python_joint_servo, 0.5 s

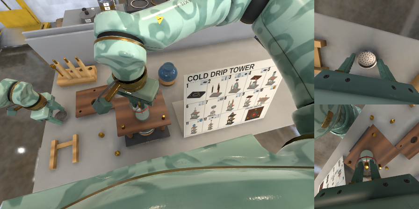R joints 105 13 -92 121 -120 105 -70, 333 -5 959, 1 -1 -100, 58 81 0, 19. L joints 89 57 -114 87 -112 66 -76, 487 389 743, 0 0 -100, 100 0 0, 65. Torso joints 279. Base. Camera 152 -15 1294, 45 -11 -89, -24 -97 0
right.servo_j([1.833, 0.233, -1.614, 2.117, -2.092, 1.838, -1.220])
right.gripper.move(0.019)
left.servo_j([1.561, 1.003, -1.995, 1.511, -1.962, 1.154, -1.334])
left.gripper.move(0.065)
torso.move(0.279)
base.move(0.000, 0.000, 0.000)

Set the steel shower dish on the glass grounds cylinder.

right.servo_j([1.864, 0.236, -1.587, 2.113, -2.058, 1.858, -1.236])
left.servo_j([1.556, 0.999, -1.994, 1.507, -1.962, 1.149, -1.332])
left.gripper.move(0.048)
